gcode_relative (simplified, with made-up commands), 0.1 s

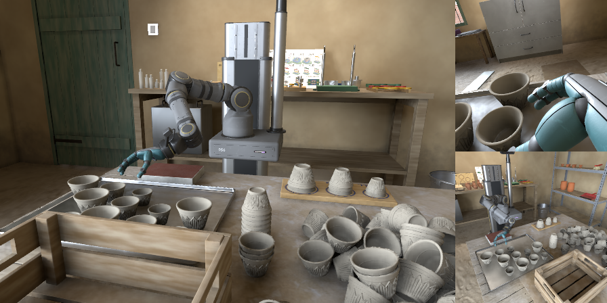R 570 -232 82, 78 -27 -57, -33 -94 0, 68, tips 13 -1 104, 18 79 105, 4 80 106. Base. Camera 1384 247 379, -95 -21 -25, -22 98 0

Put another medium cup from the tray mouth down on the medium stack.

G91 G1 X0.0 Y-0.3 Z-0.1 A0.0 B0.0 C0.0 S67.8
